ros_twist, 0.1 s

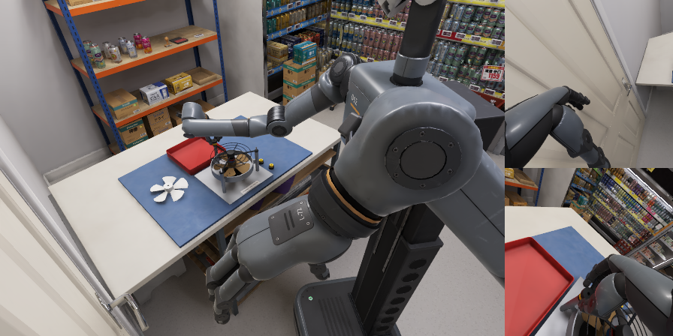R 533 -538 165, 1 0 -100, -71 -70 0, 22, tips 17 28 124, 25 67 124, 6 65 125, -13 40 66. L 430 416 615, 0 0 -100, -100 0 0, 96, tips 17 13 122, 29 -106 123, 6 -107 125, -18 -107 121. Base. Camera 459 601 946, -6 -76 -65, -99 12 -5

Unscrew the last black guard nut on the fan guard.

right_twist: {linear: {x: 0.000, y: 0.000, z: 0.000}, angular: {x: 0.00, y: 0.00, z: 0.00}}
right_gripper: {position: 0.019}
right_thumb: {thumb_x: 0.000, thumb_y: 0.000, thumb_z: 0.000}
right_index: {index_x: -0.001, index_y: -0.013, index_z: 0.000}
right_middle: {middle_x: 0.000, middle_y: 0.012, middle_z: -0.004}
right_ring: {ring_x: 0.000, ring_y: 0.000, ring_z: 0.000}
left_twist: {linear: {x: 0.000, y: 0.000, z: 0.000}, angular: {x: 0.00, y: 0.00, z: 0.00}}
left_gripper: {position: 0.096}
left_thumb: {thumb_x: 0.000, thumb_y: 0.000, thumb_z: 0.000}
left_index: {index_x: 0.000, index_y: 0.000, index_z: 0.000}
left_middle: {middle_x: 0.000, middle_y: 0.000, middle_z: 0.000}
left_ring: {ring_x: 0.000, ring_y: 0.000, ring_z: 0.000}
cmd_vel: {linear: {x: 0.000, y: 0.000}, angular: {z: 0.00}}
